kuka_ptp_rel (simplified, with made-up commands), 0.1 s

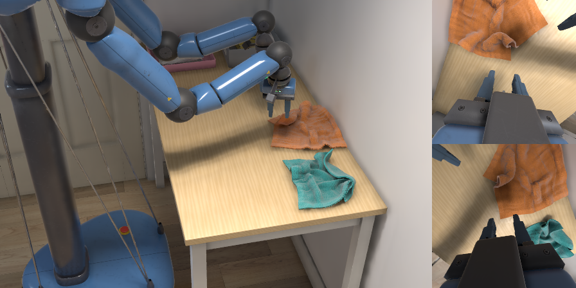R joints -12 29 84 7 -105 -54, 609 -80 122, 11 14 -98, 92 -38 4, 40. L joints -12 32 80 6 -104 -56, 624 73 123, 11 -13 -99, -94 -35 -5, 40. Torso joints 667. Base. Camera 111 -1480 1093, 17 79 -60, 98 -21 0

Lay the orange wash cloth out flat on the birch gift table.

SET_base({forward 0.3, left -9.6, turn_left 0.03})
